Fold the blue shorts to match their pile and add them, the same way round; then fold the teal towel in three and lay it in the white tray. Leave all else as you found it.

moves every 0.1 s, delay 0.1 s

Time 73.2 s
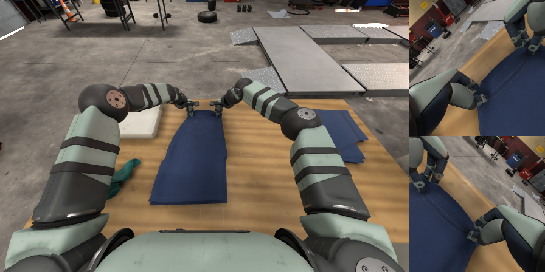C555 R518639383480597487491512599002t513528605i517542605m504543606r489539603e565573308 L485640382520597487490488401002t515473605i518458606m506458606r490461602e447555307 E500555

hold
R501502498 Lt503464481i496523487
hold
Rt504537480
R501500498 L499500498499500501500
R501497497499500499500 L499497497
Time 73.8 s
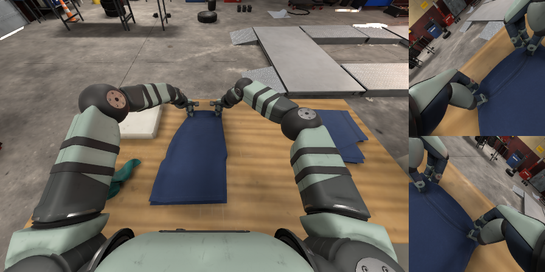C555 R518639383480597487491512599001t513529605i517542605m502543606r489539603e565573308 L485640382520597486490488401002t514473605i519458606m503459606r490461602e447555307 E500555

R501493495i498478488 L499493496
R501487494499500500500 L499488495499500500500
R501482492499500500500 L499482493t503464481
R500480490498499500500 L500479491499500500500
R500479489498499500500e502491499 L500479490498500500500
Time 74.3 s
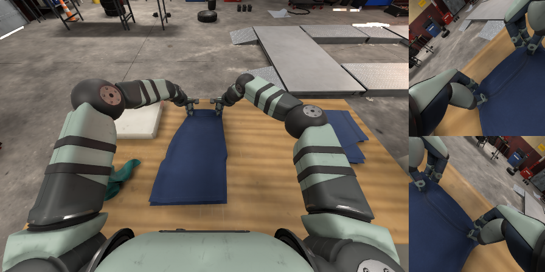C555 R519633380480597485491514599001t513529605i517542605m502543606r489539603e568568307 L485634379520597485490486401001t514472605i519458606m503459606r490461602e446548304 E500555

R500480489e502494500 L500480489498501500500
R500481489498500499500 L500480489498501500500m501512493
R500482488 L500480488
R500482486499500500500 L499482486499500500500
R501481485499499500500 L499482486499500501500
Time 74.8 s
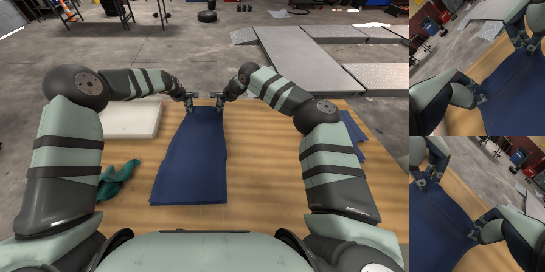C555 R519622374481596482490517598001t513529605i517542605m502543606r489539603e572564306 L485623373520596481489483402001t515472605i519458606m504459606r490461602e443539300 E500555

R500482485498499500500 L500482485498500501500
R500483485 L500482485m500512493
R500484484 L500483484499501500500
R500484483499500500500 L500484483499501500500
R500486484498500500500 L499486484499500500500
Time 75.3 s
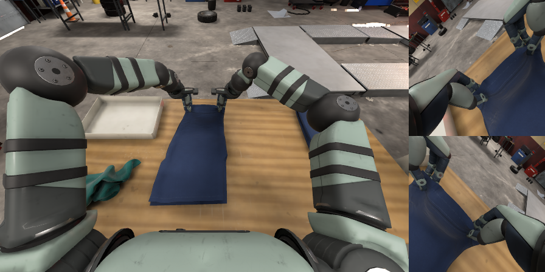C555 R519614367481596480490518598001t513529605i517542605m502543606r489539603e576559304 L485614366519596479489481402001t514472605i519458606m503459606r490461602e440530295 E500555

R500488486e503489496 L499488486499500500500
R500491489e501488497 L500491489
R500494492e500491498 L500494492499500500500
R500497495 L500496495
hold
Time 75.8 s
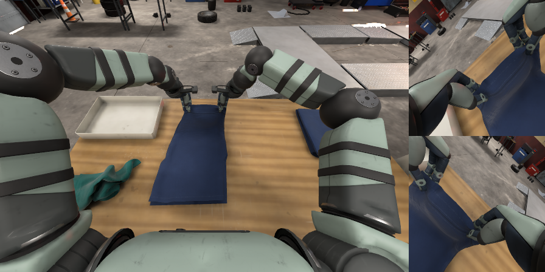C555 R519609361481596478490520597001t513529605i517542605m502543606r489539603e578554302 L485609360519596478489480403001t514472605i519458605m503459606r490462602e439526292 E500555

hold
hold
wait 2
B499500500
R500499499 B492500500
B479500500
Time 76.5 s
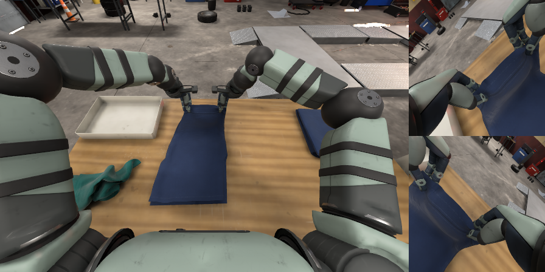C555 R519609361481596478489520597001t513529605i517542605m502543606r489539603e578554301 L485609360519596478489479403001t514472605i519458605m503459606r490462602e439526290 E500555

B465500500
B454500499
B446500499
B441500500
B440500500
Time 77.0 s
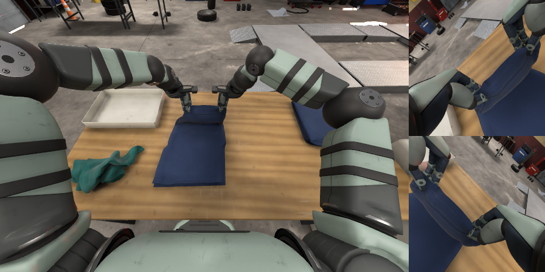C555 R519609361481596478489520597001t513529605i517542605m502543606r489539603e578554299 L485609360519596478489480403001t514472605i519458605m503459606r490462602e438526288 E500555

B442500499
L499500500 B448500499
B456500500
B468500500
B482500500
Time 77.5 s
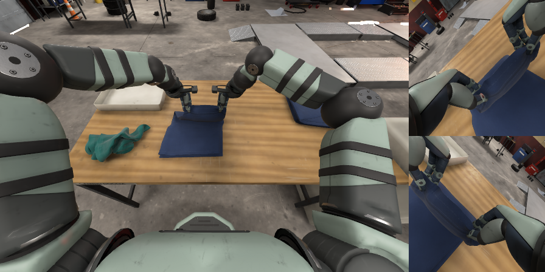C555 R518609362481596479489520597001t513529605i517542605m502543606r489539603e578554302 L485609361519596478489480403001t514472605i519458605m503459606r490462602e439527292 E500555

hold
hold
hold
hold
hold
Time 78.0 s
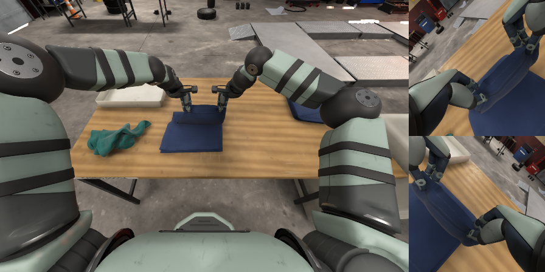C555 R518609361481596478490520597001t513529605i517542605m502543606r489539603e578554301 L485610360519596477489479403001t514472605i519458605m503459606r490462602e439526291 E500555

hold
hold
hold
hold
hold
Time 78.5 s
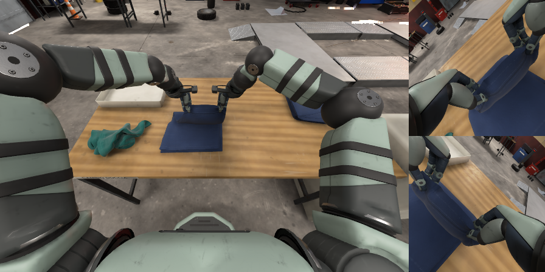C555 R519609361481596478490520597001t513529605i517542605m502543606r489539603e578554302 L485609360519596478489479403001t514472605i519458605m503459606r490462602e439526291 E500555

hold
R500499496501500500500 L500499496501500500500
R500500493e504498498 L500501493
R500502490502500500500e507496496 L500502489502499500500
R500503486503501500500e510498495 L500503486504499500500
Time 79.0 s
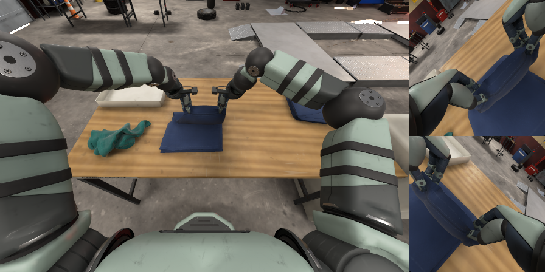C555 R518610359481596480489518598001t513529605i517542605m502543606r489539603e580553301 L485610358519596480489481402001t514472605i519458605m503459606r490462602e438525290 E500555

R500504481504501500500 L499504482505499500500
R500506478505501500500 L499506478505499499500
R500507476506501501500 L500508476505499499500
R500509476506501501500 L500509476506499500500
R500509476506501500500 L500509477506498500500
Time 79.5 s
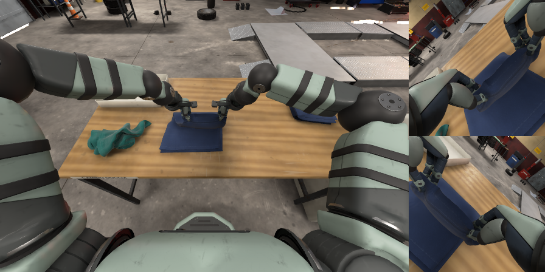C555 R518613349480597489491510599001t513529605i517542605m502543606r489539603e588554298 L485613348520597489491490401001t514472605i519458606m503459606r490462602e434522287 E500555

R501510477506501500500 L500510477506498499500
R500511478506501500500 L500511477506499499500
R500511478506501500500 L499512478506499500500
R500511478506501500500 L499512479506499500500
R500512479506501500500e501509502 L500513479506499500500
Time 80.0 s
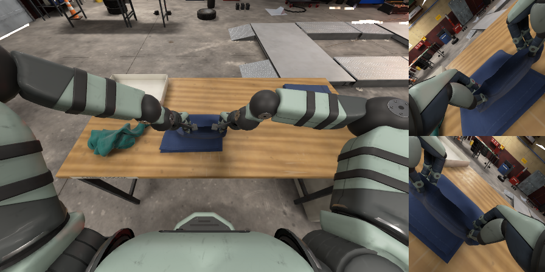C555 R519619338479598501493498600001t513529605i518542605m502543606r489539603e591556297 L485620337521598501494502400001t514471605i519458606m503459606r490462602e434521286 E500555

R500514479506502500500e498509504 L500514480507498500500
R500514480506502501500e494501504 L500514480507498500500
R500515480506501501500e489496505 L500515480506499500500
R500516480507501500500e482494508 L500517481506499499500
R500516481506502500500e472493511 L500517482507498499500
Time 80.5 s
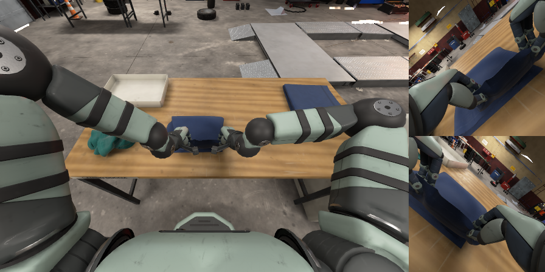C555 R519628328478597513496486599001t513529605i518542605m502543606r489539603e586556300 L485628327521597513496514401001t514471605i519458606m503459606r490461602e444525291 E500555

R499516483506502500500e466492512 L499516483507498500500
R500514486505501500500e462494511 L500514486505499500500
R500511488504501500500e462497510 L500511488504499500500
R499507491503501500500e466496507 L500507492503499500500e535516502
R499505493e473496503 L500505494502499500500e521514503
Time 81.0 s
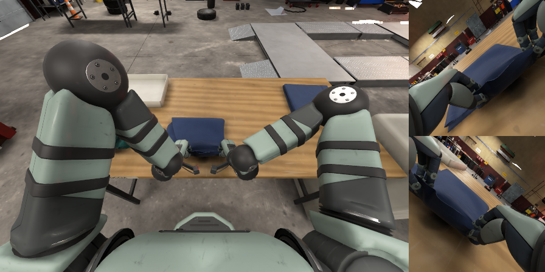C555 R519635321478595524498476597001t513529605i518542605m502543606r489539603e566553305 L485636320521595524498525403001t514471605i519458606m503458606r490461602e468532294 E500555

R499502496501500500500e486497501 L500503496
hold
hold
hold
R500500496498500500500t504535481i498479489 L499500497498500500500t503465482i496522488m501512493
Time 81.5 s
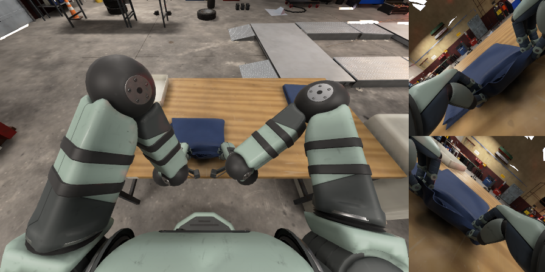C555 R519636320478594524498475597001t513529605i518542605m502543606r489539603e562552305 L485637319521595524499525403001t514471605i519458606m503458606r490461602e471534294 E500555

R500499495496500500500t502522490i499491496m502498497r499507501e512495496 L499500495497501500500t501478490i498510495m500501497r499492501
R499499494496499500500t500497499i500515502m500517501r499522501e511491495 L500499494496501500500t499503499i500486502m500485500r498476502
R499498494496499499500t500480500i500527500m501526500r500528500e511491495 L500499494496501500500t498519500i500475500m500475501r499472500
R500498494496499499500t500475500i500527499m501521499r500520499 L500498494496501500500t499524500i499474499m500475499r500480499
R499498494496499500500m501514498r502509499 L500498494496501500500t499520500i498478497r502492499
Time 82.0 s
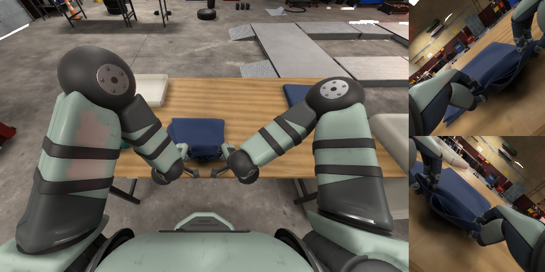C555 R519635318479596518497481598029t513520605i517560607m503563607r488562604e568548303 L485636317522596518497519402028t513480605i519441607m503439607r488438604e460531295 E500555

R499499493496499500500t500492500i500507499m500505499r501506499 L501499494496501500500t500508500i499491499m500494499r501494499
R500499494496499500500t500499500i500501500 L501500494495501500500t500501500i500499500
R499499494495499500500r500504499 L500499494495501500500
R499499494495499500500 L500499494496501500500
R499499494496499500500 L500499494496501500500
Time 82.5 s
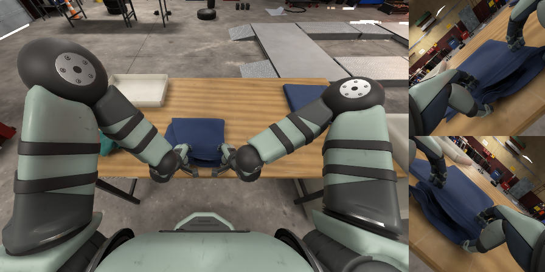C555 R519635315479597509495490599051t513508604i517571605m503571605r490571602e574548302 L485636314522597509495511401051t512493604i518429605m503429606r489429602e451529295 E500555

R500499493496499500500 L500499494496501500500
R500499494496499499500 L500499494496501501500
R499500494496499499500 L500500494496501501500
R499500494496499500500 L500500494496501500500
R500500494496499500500 L500500494496501500500
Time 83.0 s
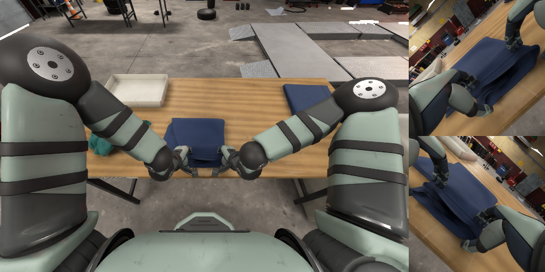C555 R518635312479598500493498600050t513508604i517571605m503571605r490571602e577547300 L485636311521598501493502400050t512492604i518429605m503429606r489429602e446528294 E500555

R500500494496499500500 L500500494496501500500
R500500493496499500500 L501500493495500500500
R499500493496499499500 L500500493495500500500
R499500494496500499500 L500500494496501500500
hold
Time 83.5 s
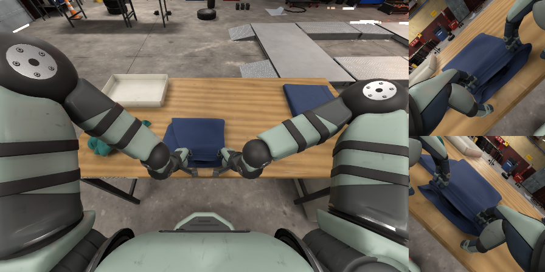C555 R518636309480598492492506599050t513508604i517571605m503571605r490571602e579547300 L485636308521598492492494401050t512492604i518429605m503429606r489429602e442528293 E500555

R500499498499500500500
hold
hold
hold
hold
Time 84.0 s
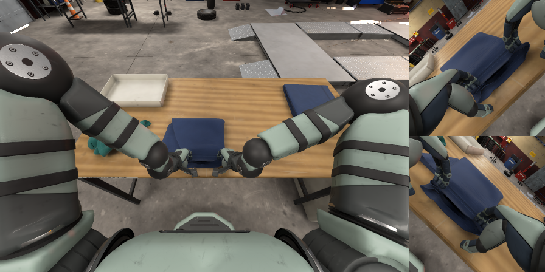C555 R519636308480598491492507599050t513508604i517571605m503571605r490571602e580547299 L485636308521597492492493401050t512492604i518429605m503429606r489429602e441528293 E500555

R500498499499500500500t500498500i500502500m500502500r500502500 L499496499498501501500t500502500i500498500m500498500r500498500
R500495500498499500500 L499492500495503502500
R499492501496499499500 L499488502494506502500
R499490501495499499500 L499485503493508502500
R499488501496499499500 L497484503496509502500
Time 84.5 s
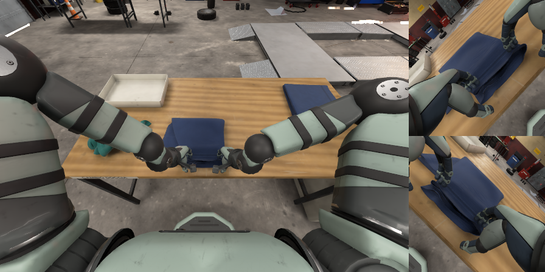C555 R519632309481597485490513599054t513506604i517573606m503573605r490573602e583545297 L485631309516597481482484403054t512494604i518427605m503428606r489427602e433524289 E500555

R500488502497499498500 L496484504499510502500
R500488504499500497500 L495485506500511502500
R499488506500501497500 L493487508501512503500
R499489509500501497500 L491488508501513503500
R500490511500501497500 L491489510501514503500
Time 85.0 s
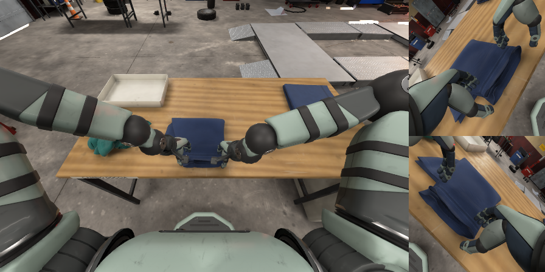C555 R519627312485597483491516598054t513506604i517573605m503573605r490573602e582539295 L481624312508597479464483408054t512494604i518427605m503427606r489427602e423522283 E500555

R500491514501501496500 L490491511501514503500
R500491516501502495500e492497502 L488492512501515503500
R499492517500502495500 L487494512502515503500
R499493516500502495500 L488496512502514503500
R500495513 L490497509502512502500
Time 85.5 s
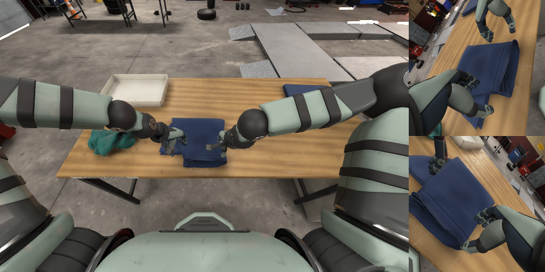C555 R519622322494599484496516599054t513506604i517573605m503573605r490573602e578537295 L474620320496598481440483422054t512494604i518427605m503427606r489427602e416524280 E500555

R501496508501501498500 L493498506501508501500
R501498503
L500500499500501500500
R500500499500500500500
hold
hold
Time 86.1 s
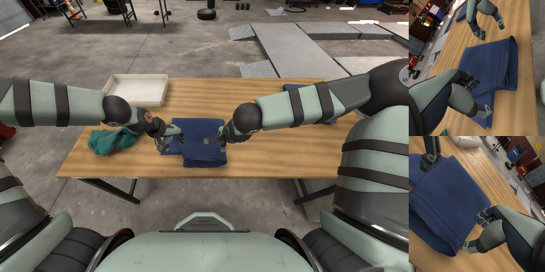C555 R519622323495599484497515599054t513506604i517573605m503573605r490573602e577536295 L473620321495598482436483425054t512494604i518427605m503427606r489427602e414525279 E500555

hold
R501499499 L501499499
L502500499
R501500499 Le500503503
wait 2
L500499499
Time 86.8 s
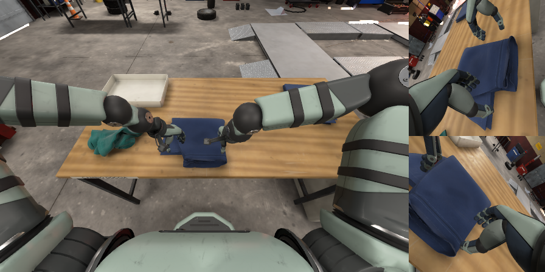C555 R519622323495599484497515599054t513506604i517573605m503573605r490573602e577536295 L473621321495598482436483425054t512494604i518427605m503427606r489427602e414525280 E500555

B503500500
B511500500
B522501500
B532501500
B541502500
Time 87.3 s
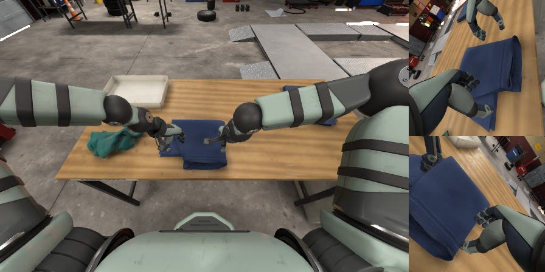C555 R519621325495599485497515599054t513506604i517573605m503573605r490573602e577537299 L473620322495598483436483425054t512494604i518427605m503427606r489427602e413526284 E500555

B547502501
B549502501
B548501501
B544501500
B539501500
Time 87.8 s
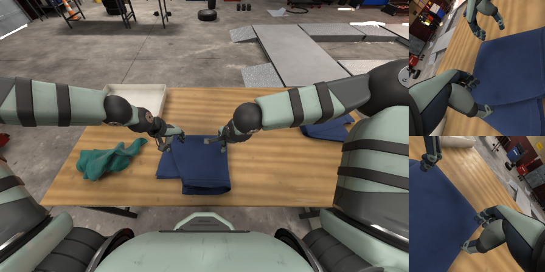C555 R519622323495599484497516599054t513506604i517573605m503573605r490573602e577536297 L473621321495598482436483425054t512494604i518427605m503427606r489427602e414525281 E500555

B531501500
B521501500
B509501500
hold
hold
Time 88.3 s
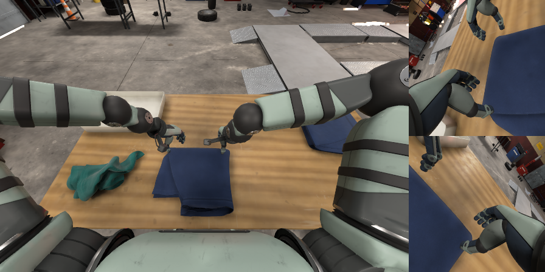C555 R519622322495599484497516599054t513506604i517573605m503573605r490573602e577536293 L473621320495598482436483425054t512494604i518427605m503427606r489427602e413525278 E500555

hold
hold
hold
hold
hold
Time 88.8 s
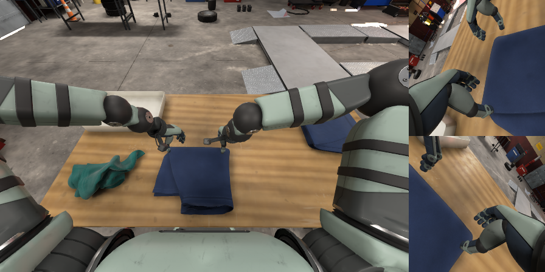C555 R519622323495599484497516599054t513506604i517573605m503573605r490573602e577536295 L473621321495598482436483425054t512494604i518427605m503427606r489427602e414525280 E500555

hold
hold
L500500500500502500500
L500500500500504500500
R500501499 L500499500501506500500
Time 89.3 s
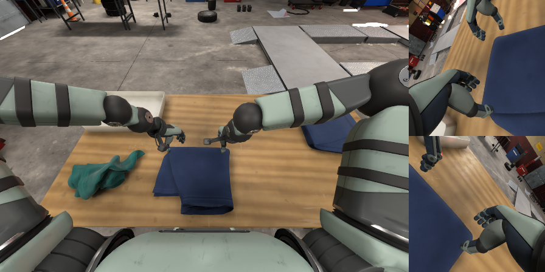C555 R519622324495599484497515599054t513506604i517573605m503573605r490573602e577536295 L473621321494598482434483427054t512494604i518427605m503427606r489427602e413526280 E500555

R500501499 L499499500502508500500
R500501499 L499499500502511500500
R500502499 L499500501501514499500
R500502500 L499500502501516499500
R500502500 L498499501502516499500
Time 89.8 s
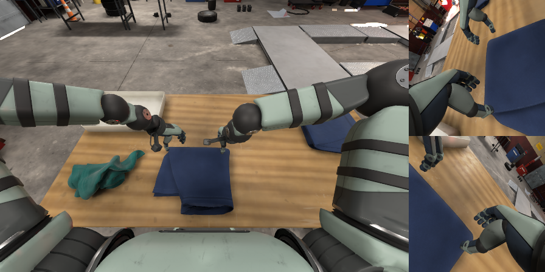C555 R519623324495599484497515599054t513506604i517573605m503573605r490573602e577537296 L473621322492599486420485441054t512494604i518427605m503427606r489427602e411527280 E500555

R501502499 L498499500502516499500
R501502499 L498500501502517499500
R500502499 L499500501502517499500
R500502500 L499500501502516498500
R500502500500501500500 L498500500501516498500
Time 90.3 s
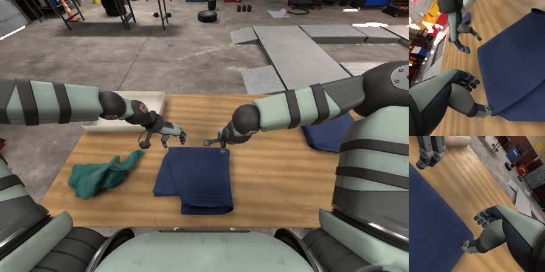C555 R519624324495599484497515599054t513506604i517573605m503573605r490573602e576538296 L472621323491599492406489469054t512494604i518427605m503427606r489427602e410529281 E500555

R500502499 L498500500501516498500
R500502499 L499500500501516499500
R501502499 L499500500501517498500
R501502499 L499500501501516498500
R500502499 L498501501501516498500
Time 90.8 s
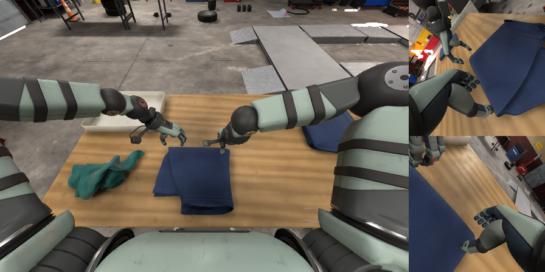C555 R519625324495599484498516599054t513506604i517573605m503573605r490573602e576538297 L471621324493600497400493499054t512494604i518427605m503427606r489427602e411531284 E500555

R500502500 L498501500500516498500
R500502500 L499500500500516497500
L499501500500516497500
R500501499 L499501500500516498500
R500502500 L499501500500516498500
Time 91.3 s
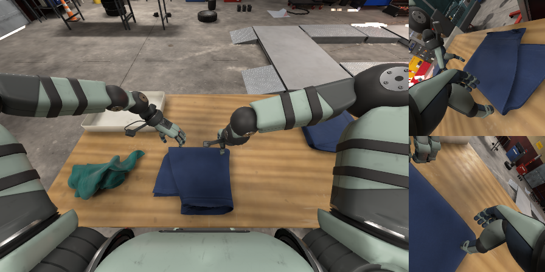C555 R519627324495599484498516599054t513506604i517573605m503573605r490573602e576539297 L470622325498600499405498530054t512494604i518427605m503427606r489427602e415532287 E500555

R500502500 L499501500500517498500
R500502499 L499501500500517498500
R501502499 L499501499499516498500
R501502499 L499502499499516498500
R500502500 L499502500499516498500
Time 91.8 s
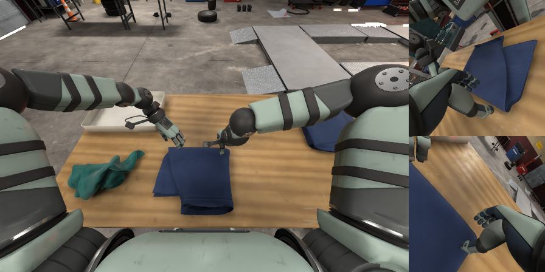C555 R519628325495599484498515599054t513506604i517573605m503573605r490573602e575540298 L469623325502600498420503560054t512494604i518427605m503427606r489427602e422534292 E500555

R500502500500501500500 L499501500498516498500
R500502499 L499502500498516498500
R500502499 L499502500498517498500
R501502499 L499502499498517498500
R501502500 L499502500498516498500
